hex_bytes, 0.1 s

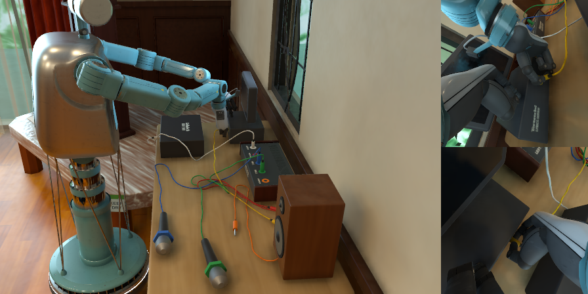R 25 826 1764, 8 79 61, 2 61 -79, 0, tips 17 37 105, 19 56 107, 6 45 62. L 54 770 1819, 39 92 -1, -64 28 71, 0, tips 21 -44 80, 17 -51 125, 6 -44 75. Base. Camera 862, 0 46 89, 100 -1 0

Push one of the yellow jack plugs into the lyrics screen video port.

8118037FD800800800FFF800800800800800800800800800800800800800800800FFF80080080080080C801800800800800800800
